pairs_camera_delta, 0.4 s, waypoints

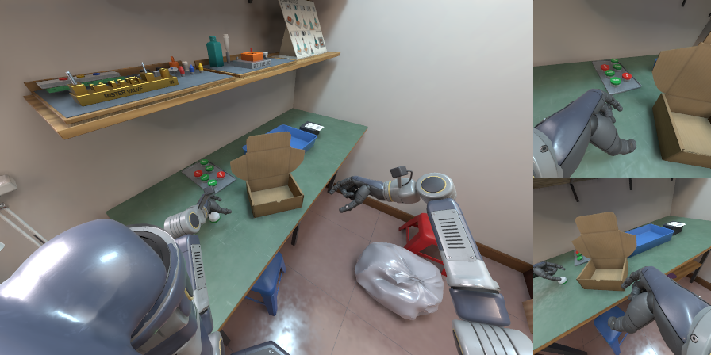R 232 73 586, -70 59 39, -13 -65 75, 41, tips 15 8 124, 15 85 126, 7 43 75, -10 40 66, -21 39 60. L -169 109 706, 55 25 79, 63 50 -60, 41, tips 15 -8 125, 15 -85 125, 6 -43 74, -10 -40 66, -21 -39 60. Base. Head 31 40. Camera 626, 0 -76 -65

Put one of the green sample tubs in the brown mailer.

R: position x=-1 y=+0 z=+0 grip=+1 thumb thumb_x=+0 thumb_y=+0 thumb_z=+0 index index_x=+0 index_y=+0 index_z=+0 middle middle_x=+0 middle_y=+0 middle_z=+0 ring ring_x=+0 ring_y=+0 ring_z=+0 little little_x=+1 little_y=+0 little_z=+0 | L: position x=-50 y=+15 z=+10 rotation rx=+4.1 ry=+5.3 rz=-1.6 index index_x=+0 index_y=+0 index_z=+0 middle middle_x=+0 middle_y=+0 middle_z=+0 ring ring_x=+0 ring_y=+0 ring_z=+0 little little_x=+1 little_y=+0 little_z=+0 | base forward=+0 left=+0 turn_left=+0.0
